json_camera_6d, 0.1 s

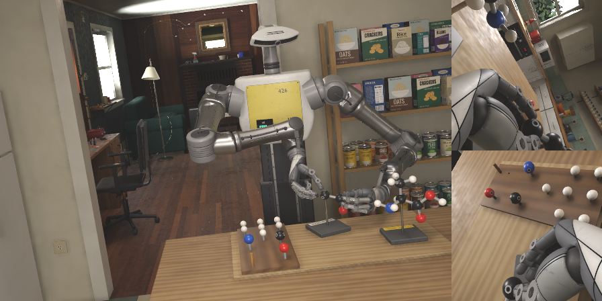R 311 135 1736, 70 54 -46, -66 74 -13, 13, tips 16 36 134, 26 65 136, 7 65 136, -11 43 71. L 398 161 1720, -100 -4 -5, -3 -38 92, 20, tips 16 -35 133, 27 -71 136, 6 -71 136, -11 -47 60. Base. Camera 648, -12 -97 -19
{"right": {"position": [0.311, 0.135, 1.736], "rotation": [-0.274, -0.395, -0.877, -0.655, 0.744, -0.130], "gripper": 0.013, "thumb": [0.016, 0.036, 0.134], "index": [0.026, 0.065, 0.136], "middle": [0.007, 0.065, 0.136], "ring": [-0.011, 0.043, 0.071]}, "left": {"position": [0.398, 0.161, 1.720], "rotation": [0.052, -0.923, -0.380, -0.033, -0.382, 0.923], "gripper": 0.020, "thumb": [0.016, -0.035, 0.133], "index": [0.027, -0.071, 0.136], "middle": [0.006, -0.071, 0.136], "ring": [-0.011, -0.047, 0.060]}, "base": [0.000, 0.000, 0.000]}

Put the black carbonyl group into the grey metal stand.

{"right": {"position": [0.311, 0.134, 1.736], "rotation": [-0.274, -0.395, -0.877, -0.656, 0.744, -0.130], "gripper": 0.012, "thumb": [0.017, 0.036, 0.134], "index": [0.026, 0.066, 0.135], "middle": [0.007, 0.065, 0.135], "ring": [-0.011, 0.043, 0.071]}, "left": {"position": [0.395, 0.162, 1.717], "rotation": [0.046, -0.921, -0.388, 0.009, -0.388, 0.922], "gripper": 0.006, "thumb": [0.017, -0.054, 0.127], "index": [0.024, -0.058, 0.131], "middle": [0.006, -0.057, 0.130], "ring": [-0.011, -0.047, 0.060]}, "base": [0.000, 0.000, 0.000]}
